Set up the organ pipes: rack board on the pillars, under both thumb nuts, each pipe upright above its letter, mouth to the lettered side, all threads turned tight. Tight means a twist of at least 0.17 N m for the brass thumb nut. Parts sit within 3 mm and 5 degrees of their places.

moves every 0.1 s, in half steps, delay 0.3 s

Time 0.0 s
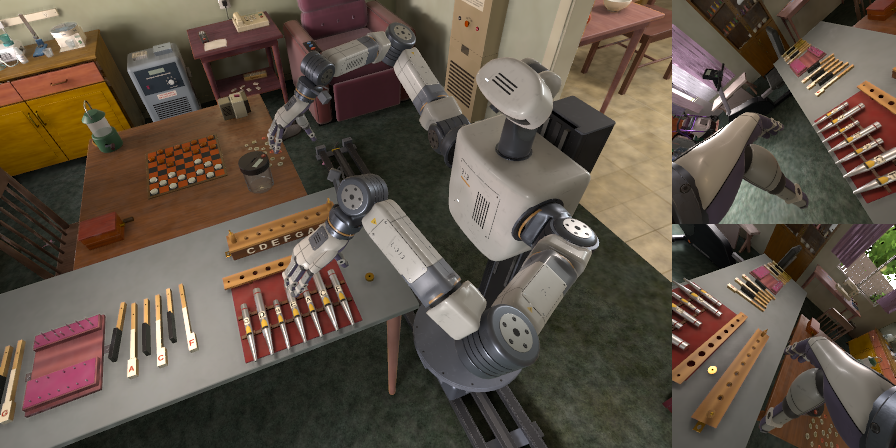C548 R454668487500600500406500466096t515488623i521606624m504606625r487607622l472604602e534633553 L475664366500600500594500534096t515512623i521394624m504394625r487393622l472396602e549648316

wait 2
Ri501500500r500489501l500498501
Ri502500500m501500500r500458494l502476507
Rm502500500r502436467l506446496
Rm502500500r503447447l507438468
Ri501500500r502475452l504460454
hold
Rl501500485
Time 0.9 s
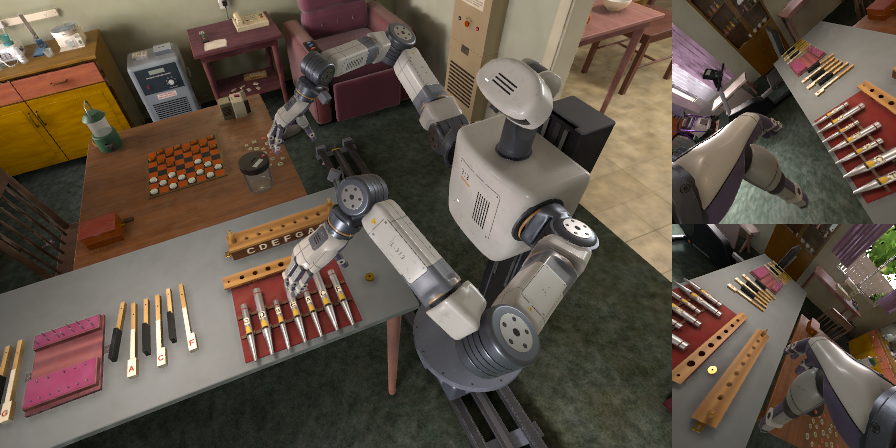C548 R454668487500600500406500466096t515488623i523605624m505606625r488565615l474579609e534633553 L475664366500600500594500534096t515512623i521394624m504394625r487393622l472396602e549648316

Rr500500498l501500497
R500498500l501500498 L500498500
R500492500e500492500 L500492500e500492500
R500482500l500500498e500482500 L500482500e500482500
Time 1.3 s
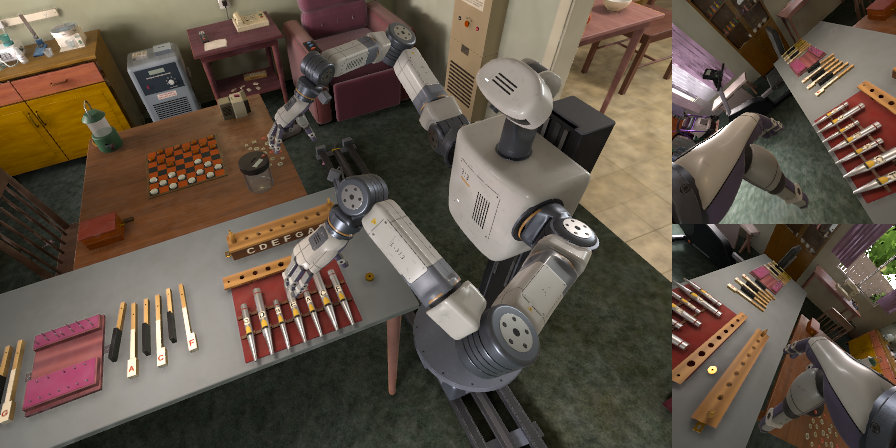C548 R454668487500600500406500466096t515488623i524605624m506606625r490540567l478539564e534633553 L475664366500600500594500534096t515512623i521394624m504394625r487393622l472396602e549648316

R500470500l500500498e500470500 L500470500e500470500
R500462500e500462500 L500462500e500462500
R500454500e500456500 L500454500e500456500
R500448500e501452498 L500448500e499452502
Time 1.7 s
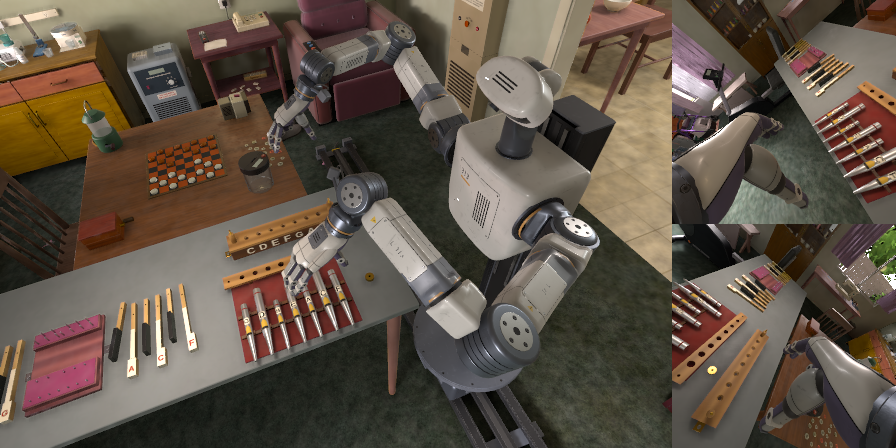C548 R454667487500600500406500466096t515488623i524605624m506606625r490540567l479539562e534631553 L475662366500600500594500534096t515512623i521394624m504394625r487393622l472396602e549646316

R500446500e501450498 L500446500e499452502
R500450500e501452498 L500450500e500452500
R500456500e500456500 L500456500e500456500
R500458500e500458500 L500458500e500456500
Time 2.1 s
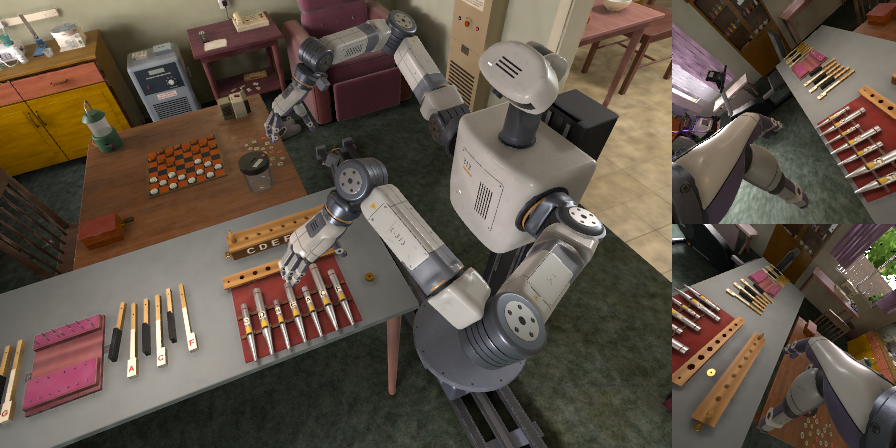C548 R454658487500600500406500466096t515488623i524605624m506606625r490540567l478539560e534623553 L475653366500600500594500534096t515512623i521394624m504394625r487393622l472396602e549638317

R500456500e500456500 L500456500e500456500
R500454500e500454500 L500454500e500454500
R500454500e500454500 L502456501e500454500
R500456500e500456500 L502456501e500456500
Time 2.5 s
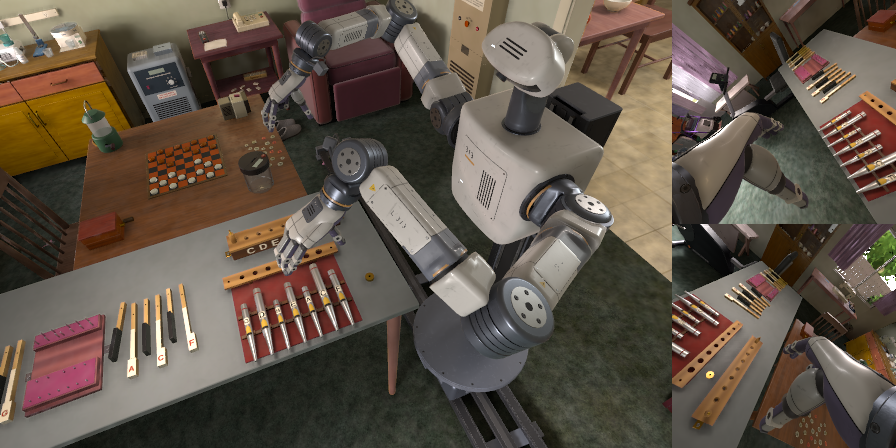C548 R454648487500600500406500466096t515488623i524605624m506606625r490540567l478539560e534614553 L475644366500600500594500534096t515512623i521394624m504394625r487393622l472396602e549628317

R500456500e500456500 L500456500e500456500
R500458500e500456500 L498456499e500456500
R500460500e500458500 L500460500e500458500
R500460500e500460500 L500460500e500460500
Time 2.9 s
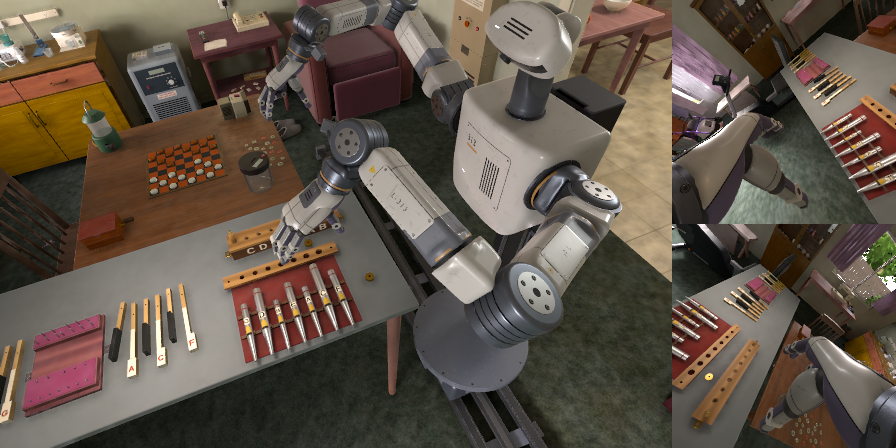C548 R454640487500600500406500466096t515488623i524605624m506606625r490540567l478539560e535605553 L475636366500600500594500534096t515512623i521394624m504394625r487393622l472396602e549619317

R500458500e500460500 L500460500e500460500
R500458500e500460500 L500458500e500458500
R500460500e500458500 L500460500e500458500
R500458500e500458500 L500458500e500458500
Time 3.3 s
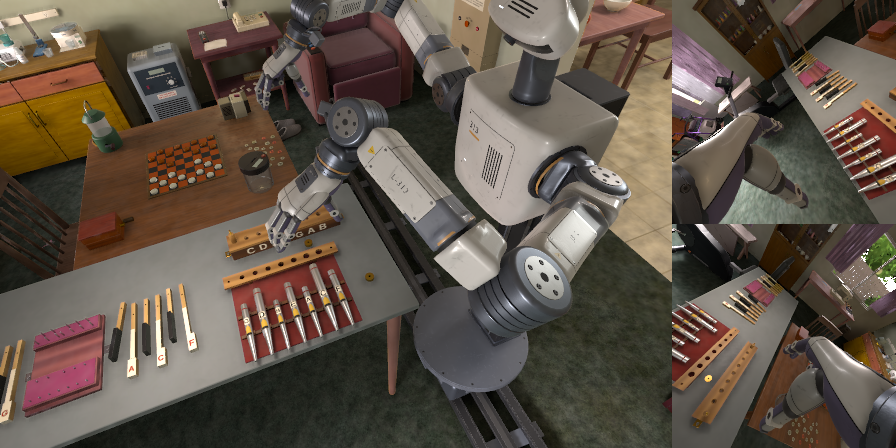C548 R454631487500600500406500466096t515488623i524605624m506606625r490540567l478539560e535596553 L475626366500600500594500534096t515512623i521394624m504394625r487393622l472396602e549611317

R500458500e500458500 L500458500e500460500
R500458500e500458500 L500458500e500458500
R500458500e500458500 L500458500e500458500
R500458500e500458500 L500458500e500458500
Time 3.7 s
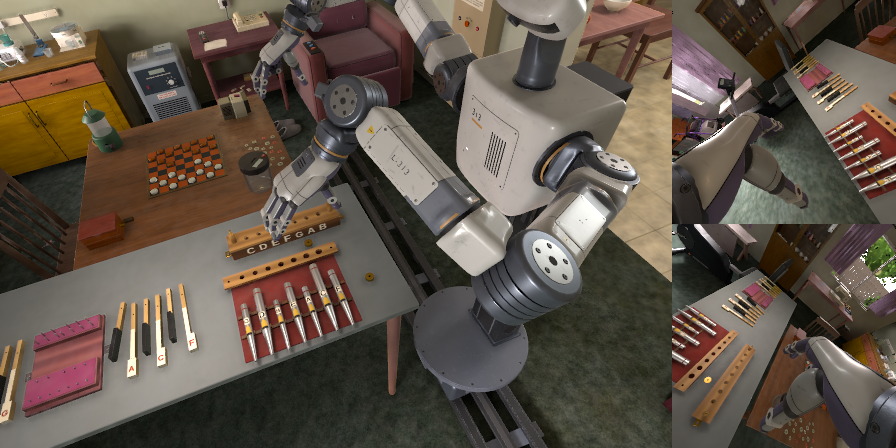C548 R454622487500600500406500466096t515488623i524605624m506606625r490540567l478539560e535588553 L475618366500600500594500534096t515512623i521394624m504394625r487393622l472396602e549602317

R500460500e500460500 L500460500e500460500
R500460500e500460500 L500460500e500460500
R500462500e500460500 L500460500e500460500
R500460500e500458500 L500458500e500458500
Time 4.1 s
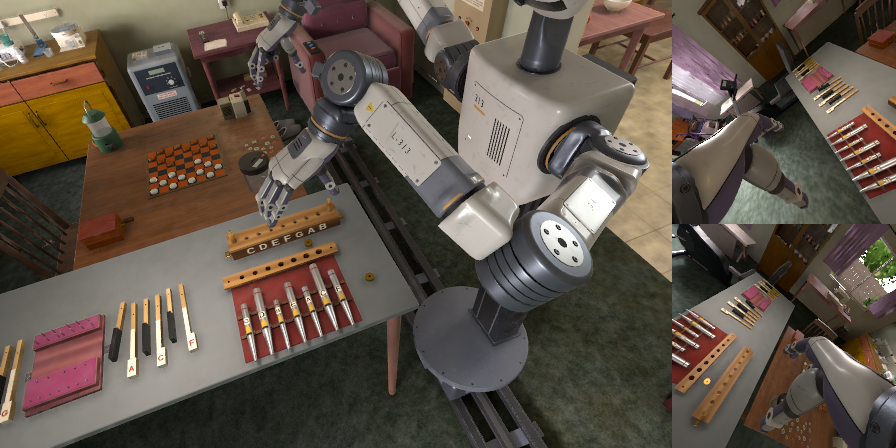C548 R454614487500600500406500466096t515488623i524605624m506606625r490540567l478539560e535579553 L475610366500600500594500534096t515512623i521394624m504394625r487393622l472396602e549594317

R500460500e499458502 L500460500e500458500
R500462500e499460502 L500464500e501460498
R500472500e499466504 L500474500e501466496
R500482500e499478502 L500482500e501478498
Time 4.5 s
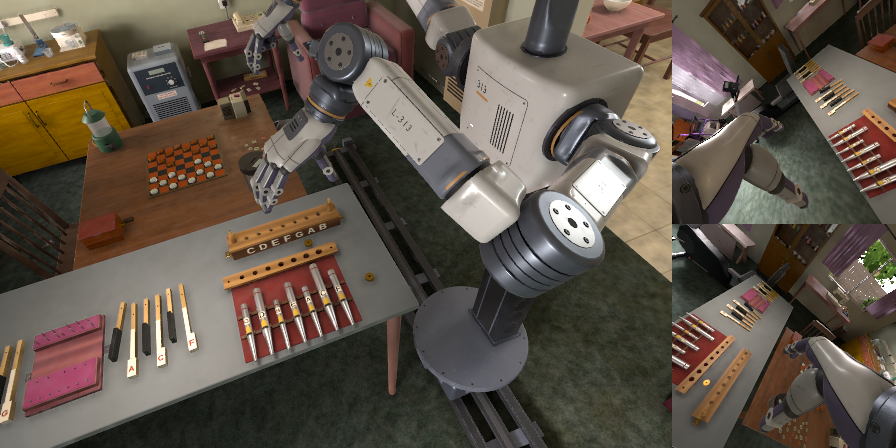C548 R454606487500600500406500466096t515488623i524605624m506606625r490540567l478539560e535571553 L475601366500600500594500534096t515512623i521394624m504394625r487393622l472396602e549586317

hold
hold
hold
B500500506
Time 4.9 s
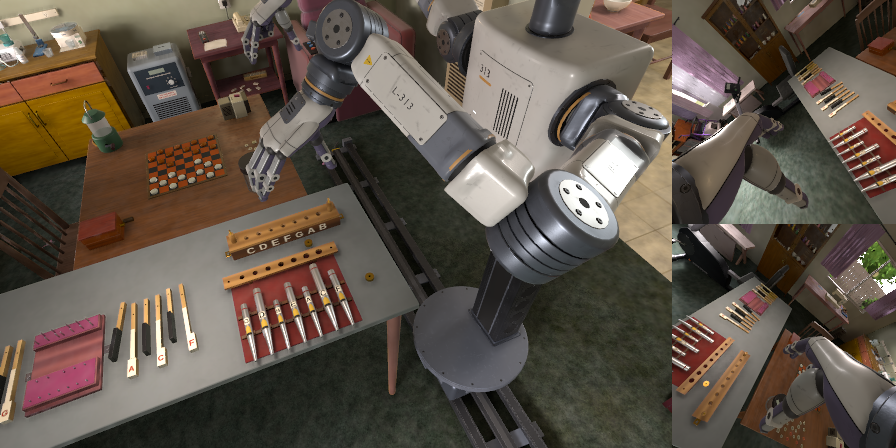C548 R454600487500600500406500466096t515488623i524605624m506606625r490540567l478539560e534564553 L475595366500600500594500534096t515512623i521394624m504394625r487393622l472396602e549579316

B500500518
B500500533
B500500546
B500500557
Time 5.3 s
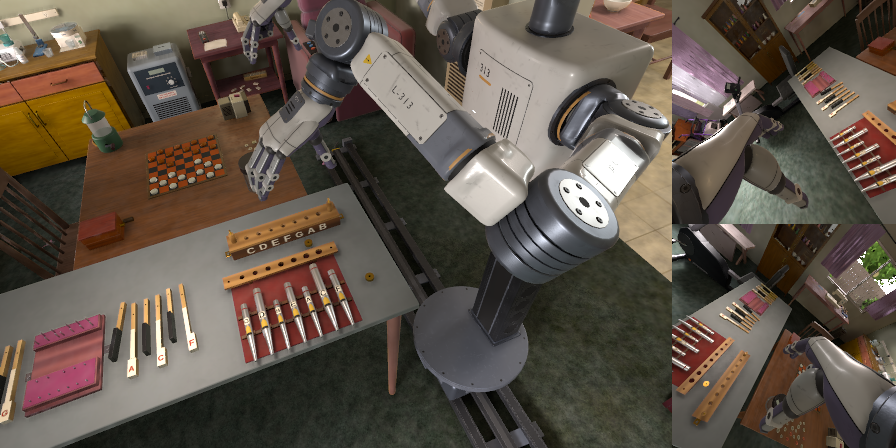C548 R454600486500600500406500465096t515488623i524605624m506606625r490540567l478539560e534564553 L475595366500600500594500534096t515512623i521394624m504394625r487393622l472396602e549579316

B500500566
B500500574
B500500577
B500500578
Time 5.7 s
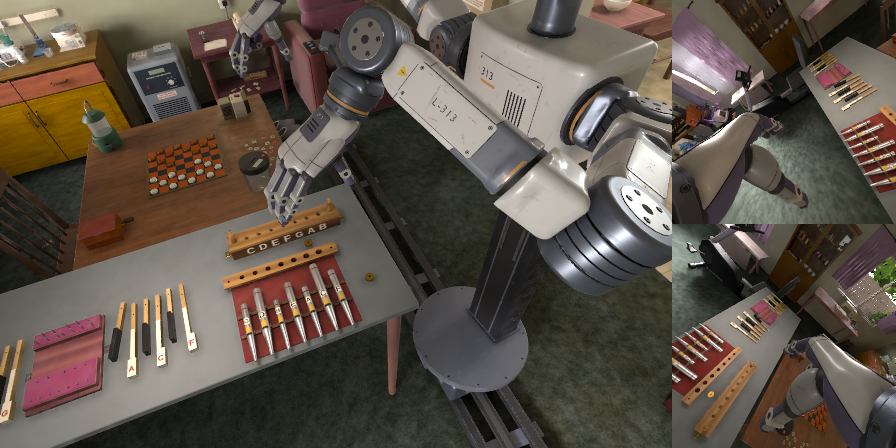C548 R448600468500600500411500454096t515488623i524605624m506606625r490540567l478539560e520564544 L485595351500600500589500546096t515512623i521394624m504394625r487393622l472396602e564579311

B500500577
B500500572
B500500565
B500500555
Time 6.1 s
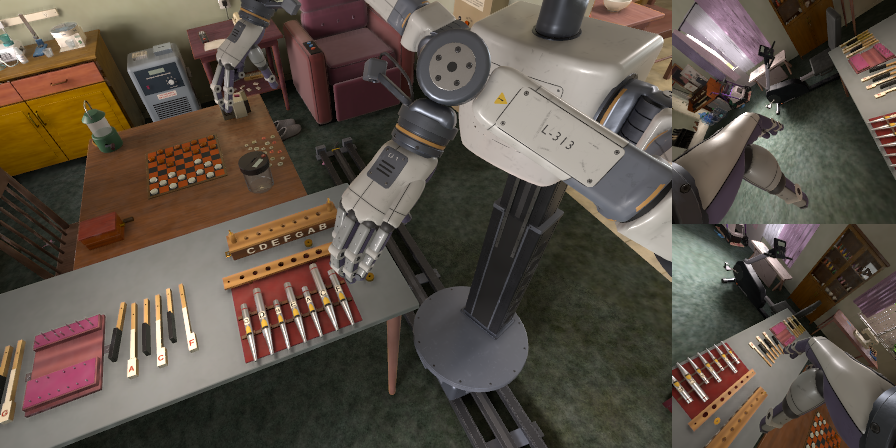C548 R445600433500600500423500436096t515488623i524605624m506606625r490540567l478539560e498564523 L506595327500600500577500564096t515512623i521394624m504394625r487393622l472396602e593579305

B500500544
B500500530
B500500516
hold
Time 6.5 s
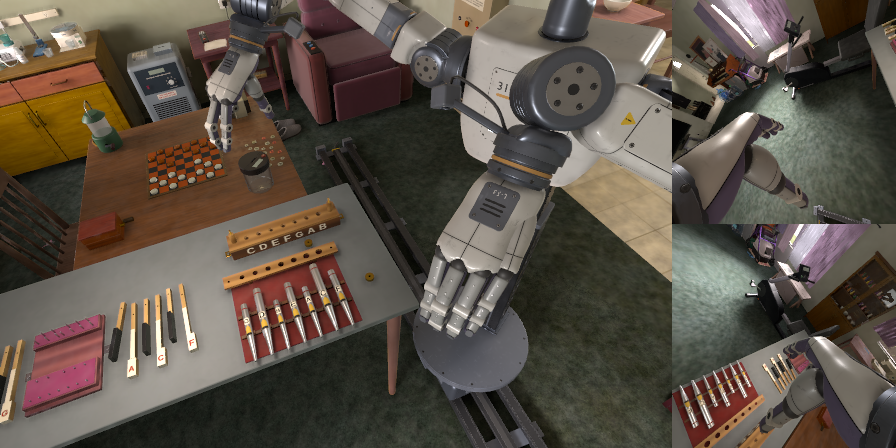C548 R449600403500600500437500422096t515488623i524605624m506606625r490540567l478539560e484564502 L529595311500600500563500578096t515512623i521394624m504394625r487393622l472396602e618579306

hold
hold
hold
hold
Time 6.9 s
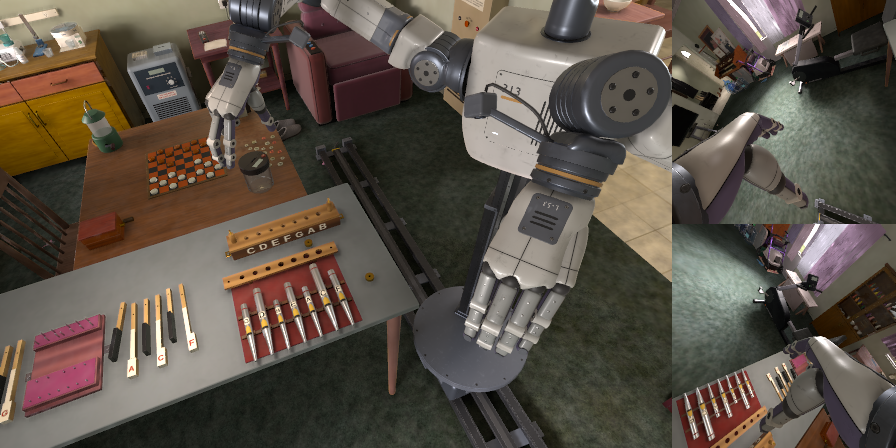C548 R451600394500600500442500419096t515488623i524605624m506606625r490540567l478539560e480564495 L536595307500600500558500581096t515512623i521394624m504394625r487393622l472396602e626579307

R501502498t500501500i500499500m500499500
R499514504500496500500t500512501i500485501m500488500
R496534509500494500500i500485501
R490562520500488500500t500514501i500487500m500488500
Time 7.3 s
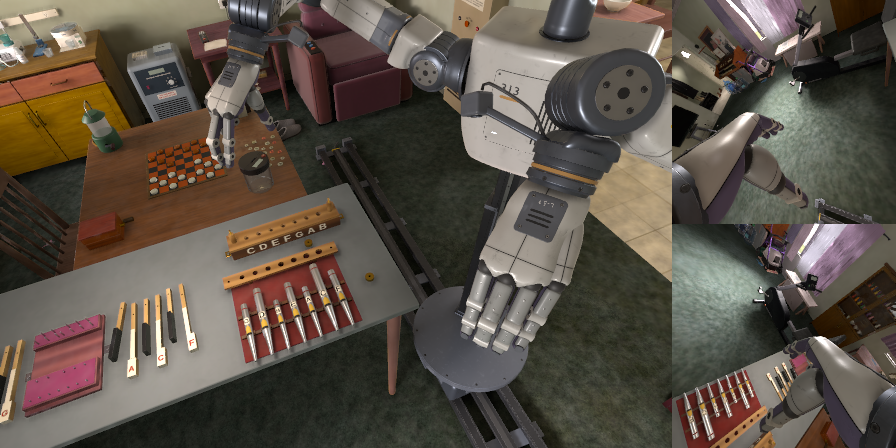C548 R451600395500600500442500419096t515488623i524605624m506606625r490540567l478539560e480564495 L536595307500600500558500581096t515512623i521394624m504394625r487393622l472396602e625579307

R485584526500482500500t500511500i500489500m500488500
R485588526500482500500t500511500i500495500m500488500
R489578522500484500500t500506500i500495500m500495500
R491570518500484500500t500505500i500498500m500496500e481662494
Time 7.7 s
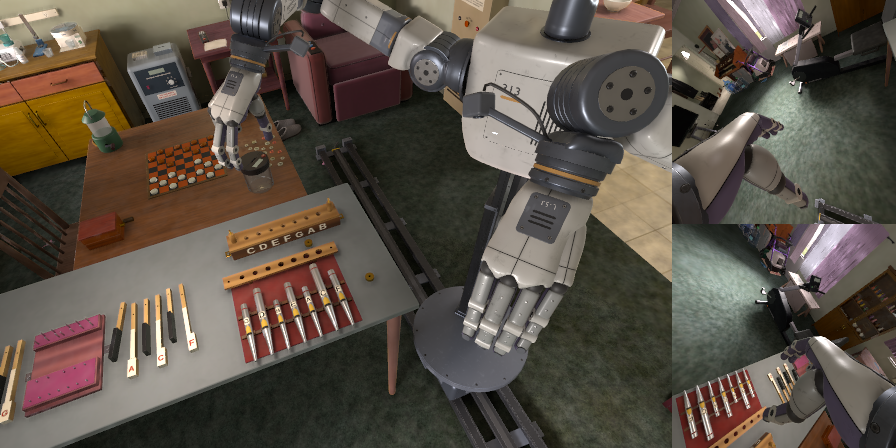C548 R450606397500600500445500416078t515500624i524590625m506595625r490540567l478539560e478571498 L536595307500600500558500581096t515512623i521394624m504394625r487393622l472396602e625579307

R493578517500482500500t501511499i500493499m500495499r500501498l501500498e489698474
R488598525502480501500t500501500i500499500m500499500r500500499l501500499
R485614531502478501500t501513499i500493500m500493499r500500498l500500498
R481616536502478501500t499496500i500502500m500501500r500500501l500500501
